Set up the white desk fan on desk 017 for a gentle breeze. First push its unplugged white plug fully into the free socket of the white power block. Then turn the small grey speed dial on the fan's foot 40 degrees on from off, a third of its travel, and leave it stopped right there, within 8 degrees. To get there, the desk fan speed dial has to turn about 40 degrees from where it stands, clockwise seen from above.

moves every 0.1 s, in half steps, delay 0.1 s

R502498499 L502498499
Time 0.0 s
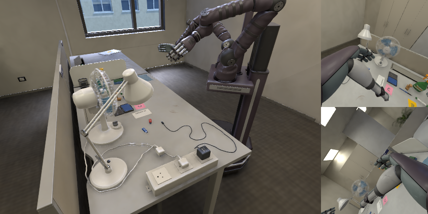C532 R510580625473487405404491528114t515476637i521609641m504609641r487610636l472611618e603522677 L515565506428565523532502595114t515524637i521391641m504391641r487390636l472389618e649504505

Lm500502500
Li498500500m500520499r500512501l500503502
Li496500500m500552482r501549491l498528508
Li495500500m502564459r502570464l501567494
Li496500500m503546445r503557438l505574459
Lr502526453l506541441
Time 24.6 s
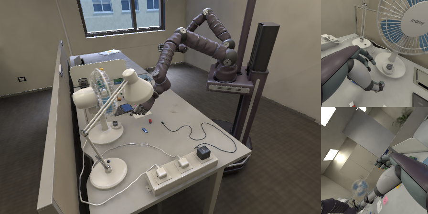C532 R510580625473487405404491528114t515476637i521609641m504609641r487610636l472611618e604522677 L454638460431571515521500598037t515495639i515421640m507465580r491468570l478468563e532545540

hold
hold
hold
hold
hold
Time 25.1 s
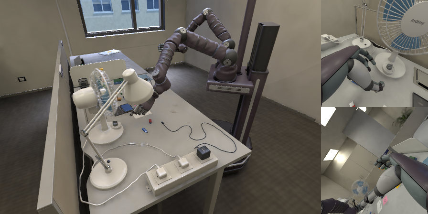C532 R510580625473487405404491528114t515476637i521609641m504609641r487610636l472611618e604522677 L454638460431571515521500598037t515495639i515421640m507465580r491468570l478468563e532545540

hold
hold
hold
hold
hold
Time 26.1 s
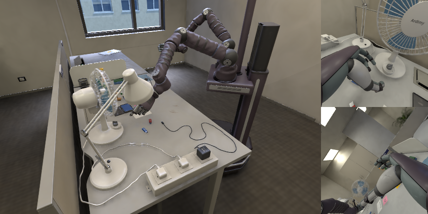C532 R510580625473487405404491528114t515476637i521609641m504609641r487610636l472611618e604522677 L454638460431571515521500598037t515495639i515421640m507465580r491468570l478468563e532545540

hold
hold
hold
hold
hold
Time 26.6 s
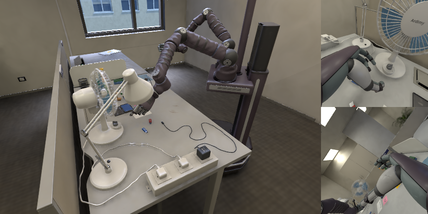C532 R510580625473487405404491528114t515476637i521609641m504609641r487610636l472611618e604522677 L454638460431571515521500598037t515495639i515421640m507465580r491468570l478468563e532545540

hold
hold
hold
hold
hold
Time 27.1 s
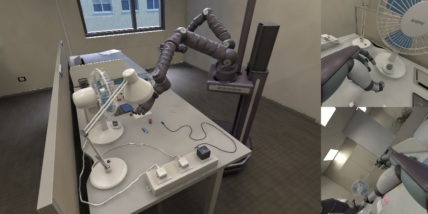C532 R510580625473487405404491528114t515476637i521609641m504609641r487610636l472611618e604522677 L454638460431571515521500598037t515495639i515421640m507465580r491468570l478468563e532545540

hold
hold
hold
hold
hold
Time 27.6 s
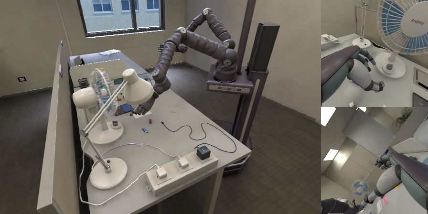C532 R510580625473487405404491528114t515476637i521609641m504609641r487610636l472611618e604522677 L454638460431571515521500598037t515495639i515421640m507465580r491468570l478468563e532545540

hold
hold
hold
hold
hold
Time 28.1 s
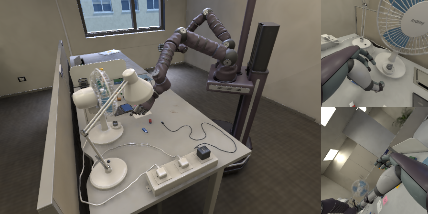C532 R510580625473487405404491528114t515476637i521609641m504609641r487610636l472611618e604522677 L454638460431571515521500598037t515495639i515421640m507465580r491468570l478468563e532545540

hold
hold
hold
hold
hold
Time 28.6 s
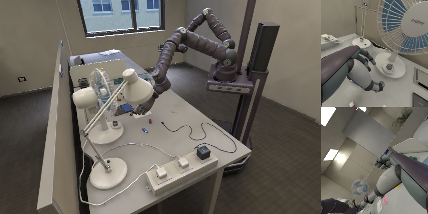C532 R510580625473487405404491528114t515476637i521609641m504609641r487610636l472611618e604522677 L454638460431571515521500598037t515495639i515421640m507465580r491468570l478468563e532545540

hold
hold
hold
hold
hold
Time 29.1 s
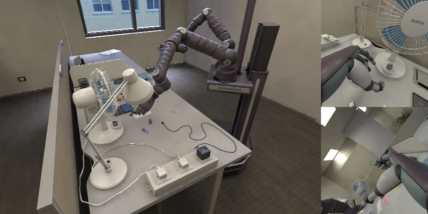C532 R510580625473487405404491528114t515476637i521609641m504609641r487610636l472611618e604522677 L454638460431571515521500598037t515495639i515421640m507465580r491468570l478468563e532545540

hold
hold
hold
hold
hold
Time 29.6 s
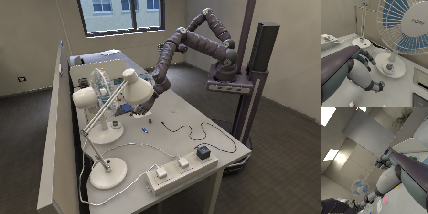C532 R510580625473487405404491528114t515476637i521609641m504609641r487610636l472611618e604522677 L454638460431571515521500598037t515495639i515421640m507465580r491468570l478468563e532545540

hold
hold
hold
hold
hold
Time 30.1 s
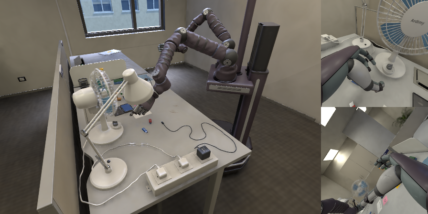C532 R510580625473487405404491528114t515476637i521609641m504609641r487610636l472611618e604522677 L454638460431571515521500598037t515495639i515421640m507465580r491468570l478468563e532545540

hold
hold
hold
hold
hold
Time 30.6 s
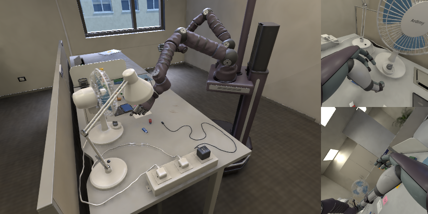C532 R510580625473487405404491528114t515476637i521609641m504609641r487610636l472611618e604522677 L454638460431571515521500598037t515495639i515421640m507465580r491468570l478468563e532545540

hold
hold
hold
hold
hold
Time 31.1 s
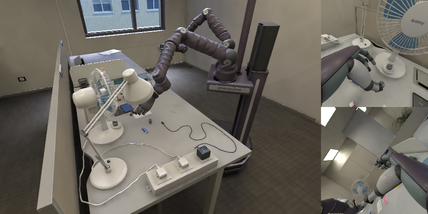C532 R510580625473487405404491528114t515476637i521609641m504609641r487610636l472611618e604522677 L454638460431571515521500598037t515495639i515421640m507465580r491468570l478468563e532545540

done
